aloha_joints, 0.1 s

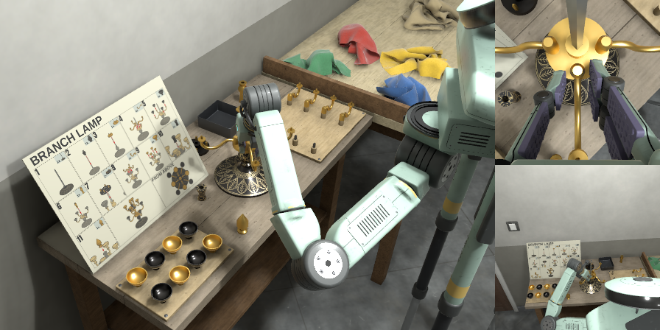R joints -62 73 58 125 83 97 6, 642 -49 127, 19 -44 -88, -92 -40 0, 26. Torso joints 610. Base. Camera 405 1016 981, 17 -75 -64, -97 -24 2
[-1.079, 1.276, 1.015, 2.186, 1.448, 1.689, 0.099, 0.22, 0.610, 0.000, 0.000, 0.000]

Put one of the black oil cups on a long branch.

[-1.082, 1.282, 1.006, 2.185, 1.437, 1.694, 0.099, 0.22, 0.610, 0.000, 0.000, 0.000]
